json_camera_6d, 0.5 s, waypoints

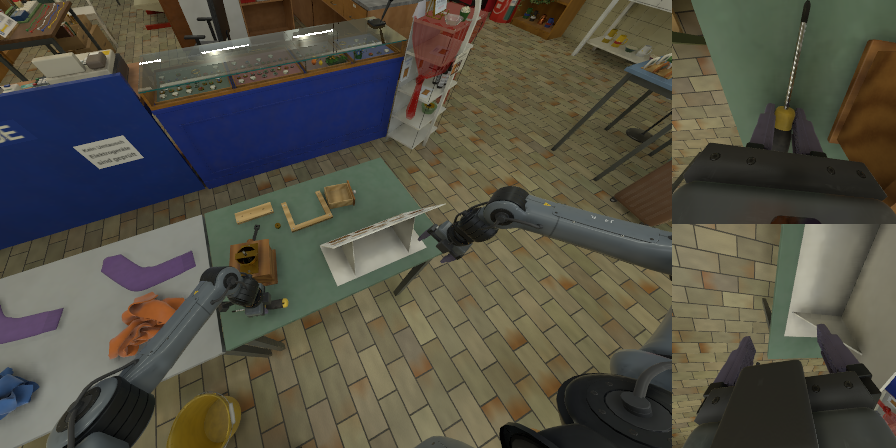R 326 80 749, -14 37 92, -68 -71 19, 90. L -262 298 811, 0 52 85, -14 -84 52, 27. Base. Camera 876, 0 -53 -85
{"right": {"position": [0.326, 0.080, 0.749], "rotation": [-0.722, 0.596, -0.351, -0.678, -0.710, 0.189], "gripper": 0.090}, "left": {"position": [-0.262, 0.298, 0.811], "rotation": [-0.990, 0.120, -0.077, -0.143, -0.843, 0.518], "gripper": 0.027}, "base": [0.000, 0.000, 0.000]}

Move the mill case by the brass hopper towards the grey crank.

{"right": {"position": [0.326, 0.080, 0.749], "rotation": [-0.723, 0.594, -0.351, -0.676, -0.712, 0.189], "gripper": 0.090}, "left": {"position": [-0.263, 0.306, 0.823], "rotation": [-0.990, 0.121, -0.078, -0.144, -0.844, 0.516], "gripper": 0.048}, "base": [0.000, 0.000, 0.000]}
